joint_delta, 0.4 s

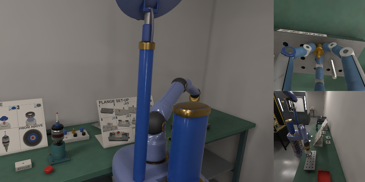R joints 62 60 -5 54 5 66 -134, 327 -561 57, 0 -1 -100, 39 92 -1, 18, tips 0 -18 145, 13 8 146, -15 9 146. Torso joints 587. Base. Camera -669 566 641, 82 -52 -23, -52 -85 5

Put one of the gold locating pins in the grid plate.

R500498500500500502502507t500496500i504502501m496502501 B500500500
